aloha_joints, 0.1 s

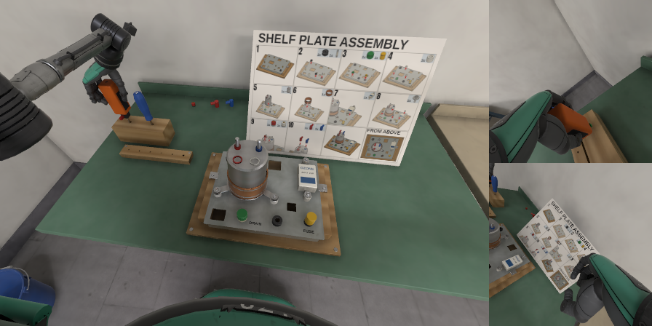R joints 49 68 -5 114 83 -99 11, 428 -331 411, 0 0 -100, 94 34 0, 10, tips 18 29 107, 17 65 108, 6 44 74, -10 40 66, -22 39 59. L joints 81 38 -74 40 40 -88 91, 618 507 172, 0 0 -100, -1 -100 0, 37, tips 16 -20 124, 21 -71 125, 4 -71 125, -13 -66 122, -28 -88 110. Torso joints 308. Base. Head 8 48. Camera 105 11 558, 61 9 -78, 14 -99 -1
[1.421, 0.659, -1.291, 0.690, 0.705, -1.539, 1.593, 0.38, 0.016, -0.020, 0.124, 0.021, -0.071, 0.125, 0.004, -0.071, 0.125, -0.013, -0.066, 0.122, -0.028, -0.088, 0.110, 0.860, 1.182, -0.083, 1.991, 1.452, -1.726, 0.189, 0.11, 0.018, 0.029, 0.107, 0.017, 0.065, 0.108, 0.006, 0.044, 0.074, -0.010, 0.040, 0.066, -0.022, 0.039, 0.059, 0.308, 0.000, 0.000, 0.000, 0.142, 0.839]

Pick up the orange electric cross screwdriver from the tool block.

[1.452, 0.682, -1.302, 0.730, 0.718, -1.575, 1.589, 0.23, 0.017, -0.043, 0.118, 0.020, -0.058, 0.122, 0.004, -0.064, 0.123, -0.012, -0.063, 0.121, -0.028, -0.089, 0.110, 0.855, 1.184, -0.078, 1.993, 1.454, -1.725, 0.189, 0.11, 0.018, 0.029, 0.107, 0.017, 0.065, 0.108, 0.006, 0.044, 0.074, -0.010, 0.040, 0.066, -0.021, 0.040, 0.059, 0.308, 0.000, 0.000, 0.000, 0.142, 0.839]
